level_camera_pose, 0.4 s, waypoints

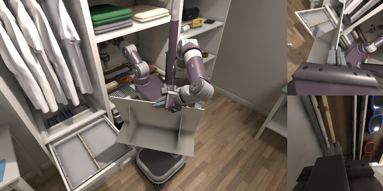R -402 807 1479, -5 100 6, 63 8 -78, 5. L 44 497 549, -63 65 42, 17 -40 90, 7. Base. Camera 959, -2 63 78, 100 4 0
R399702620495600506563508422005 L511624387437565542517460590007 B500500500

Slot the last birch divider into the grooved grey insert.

R399702620495600506563508422000 L511624387437565542517459590000 B500503500
